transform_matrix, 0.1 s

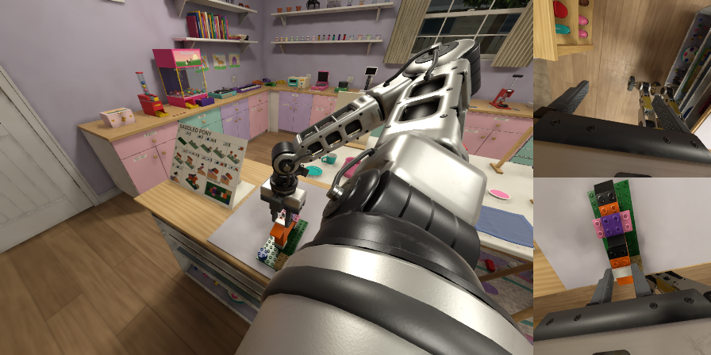R 235 -394 152, 0 0 -100, -100 -2 0, 31. L 351 395 377, 0 0 -100, 0 -100 0, 110. Base. Head -58 36. Camera 86 -74 560, 43 -69 -59, -85 -53 0
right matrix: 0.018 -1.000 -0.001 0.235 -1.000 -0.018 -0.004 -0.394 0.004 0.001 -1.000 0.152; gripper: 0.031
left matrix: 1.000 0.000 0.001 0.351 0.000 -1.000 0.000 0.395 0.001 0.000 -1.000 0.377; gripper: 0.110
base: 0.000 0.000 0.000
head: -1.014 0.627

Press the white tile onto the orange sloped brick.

right matrix: 0.019 -1.000 0.002 0.235 -1.000 -0.019 -0.003 -0.394 0.003 -0.002 -1.000 0.146; gripper: 0.000
left matrix: 1.000 0.000 0.000 0.351 0.000 -1.000 0.000 0.395 0.000 0.000 -1.000 0.377
head: -1.012 0.627
